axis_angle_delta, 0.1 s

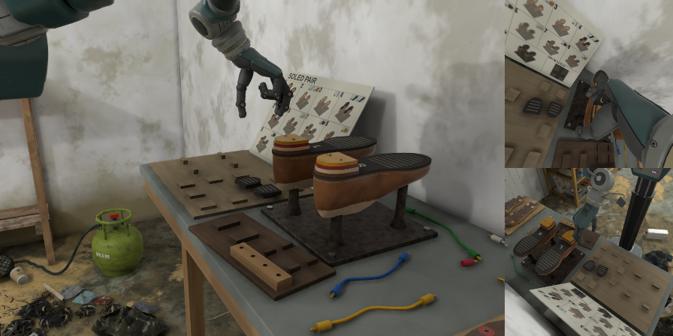R 518 -58 1046, 0 0 -100, 98 -20 0, 67, tips 15 5 125, 24 88 125, 7 87 125, -10 40 66, -22 39 59. Base. Camera 51 -860 1226, 46 83 -32, 87 -49 0

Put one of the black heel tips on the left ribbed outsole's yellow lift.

position: 1.7 1.7 -5.7; rotation: 0.06 -0.04 1.00 6.4; gripper: 6.7; thumb: 0.0 0.0 0.0; index: 0.0 0.0 0.0; middle: 0.0 0.0 0.0; ring: 0.0 0.0 0.0; little: 0.0 0.0 0.0
base: 0.0 0.0 0.0
